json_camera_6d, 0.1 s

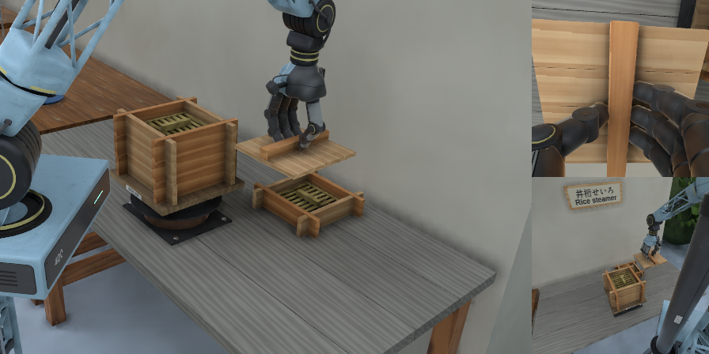R 67 -90 1366, -8 87 48, -66 -41 63, 20, tips 0 -24 175, 30 20 178, 0 20 178, -30 20 178. Base. Camera 847, 6 -88 -46
{"arm": {"position": [0.067, -0.090, 1.366], "rotation": [-0.745, 0.273, -0.609, -0.663, -0.407, 0.629], "gripper": 0.020, "thumb": [0.000, -0.024, 0.175], "index": [0.030, 0.020, 0.178], "middle": [0.000, 0.020, 0.178], "ring": [-0.030, 0.020, 0.178]}, "base": [0.000, 0.000, 0.000]}

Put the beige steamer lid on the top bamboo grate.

{"arm": {"position": [0.008, -0.150, 1.371], "rotation": [-0.744, 0.267, -0.613, -0.663, -0.411, 0.626], "gripper": 0.006, "thumb": [0.000, -0.004, 0.167], "index": [0.030, 0.009, 0.175], "middle": [0.000, 0.008, 0.175], "ring": [-0.030, 0.009, 0.174]}, "base": [0.000, 0.000, 0.000]}
